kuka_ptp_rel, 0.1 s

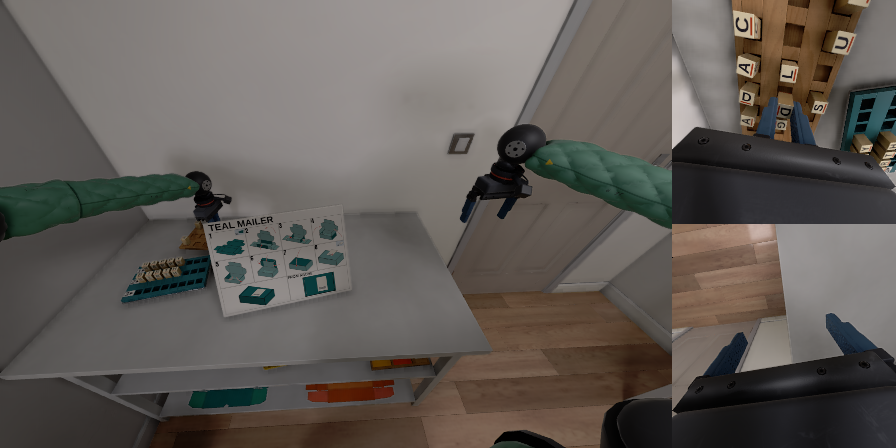R joints 58 82 -51 120 -90 98 -144, 601 -517 1081, 0 0 -100, 0 100 0, 110. L joints 91 41 -113 71 -82 69 -78, 942 378 866, 0 0 -100, -96 28 0, 19. Torso joints 707. Base. Camera 148 -15 1477, 77 -11 -63, -15 -99 0

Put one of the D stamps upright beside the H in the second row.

L: PTP_REL {A1 0.46, A2 0.26, A3 -0.01, A4 0.47, A5 0.08, A6 0.37, A7 3.69}
L: GRIP(9.0)
